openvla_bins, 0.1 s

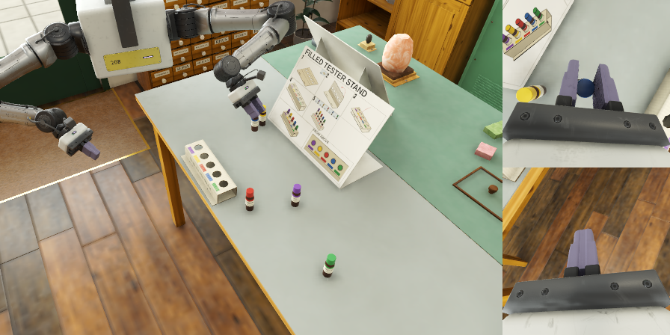R -506 -44 1320, 78 63 8, -45 64 -62, 0. L 20 -189 1381, 58 79 20, -59 57 -57, 22. Base. Camera 986, 1 -70 -72

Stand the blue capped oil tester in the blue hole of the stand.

128 128 128 128 128 128 0 120 134 113 128 137 137 1 128 128 128
